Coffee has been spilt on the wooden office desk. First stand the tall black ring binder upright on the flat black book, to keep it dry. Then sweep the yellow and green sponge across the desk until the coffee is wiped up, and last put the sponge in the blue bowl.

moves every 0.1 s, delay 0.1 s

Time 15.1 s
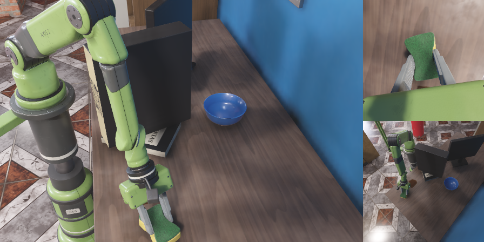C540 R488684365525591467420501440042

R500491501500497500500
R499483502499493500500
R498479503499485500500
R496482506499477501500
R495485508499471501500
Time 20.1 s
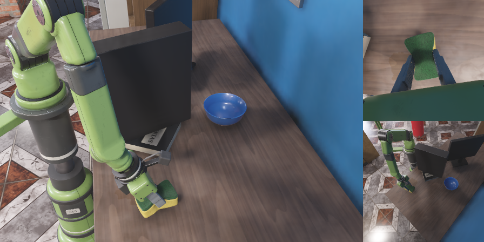C540 R486678384537591519546500411042

hold
R506497509500499500500
R514493518501497500500
R524488530501495500500
R530486537502493501500
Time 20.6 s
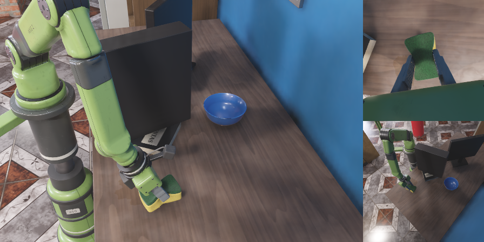C540 R489676388536591521548501412042

R533484543502493501500
R535484545502492500500
R534484546501493500500
R534485546501493500500
R533485547501493500500
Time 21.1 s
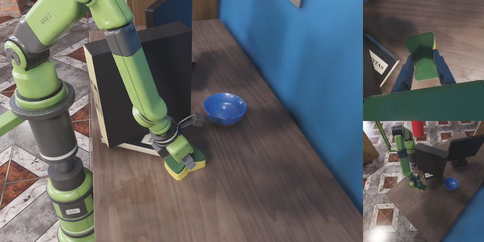C540 R507668411532591527559503420042

R533486547502492499500
R533486548502492499500
R532487548501492500500
R531488548501492500500
R530488549501492499500
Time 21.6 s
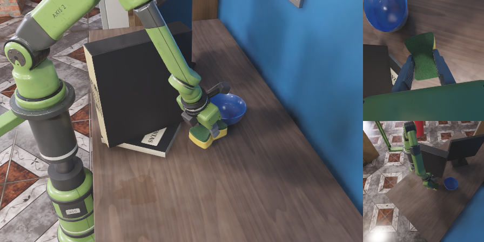C540 R522662434528591532570504428042

R528490550501492499500
R527493552500492499500
R524498553500492499500
R519503553500491498500
R511510548499491498500
